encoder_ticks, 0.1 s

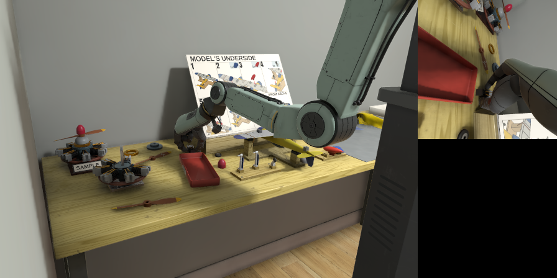R joints -24 8 91 10 -55 -54, 607 251 820, 41 -18 -89, 41 91 0, 16, tips 20 32 148, 21 81 150, 8 53 90, -14 48 80. Torso joints 706. Camera -414 446 1196, 92 -23 -31, -24 -97 2
1780,2135,3078,2162,1427,1433,16,20,32,148,21,81,150,8,53,90,-14,48,80,706

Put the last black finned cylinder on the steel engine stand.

1781,2137,3073,2163,1431,1431,16,20,32,148,21,81,150,7,53,89,-14,48,79,706
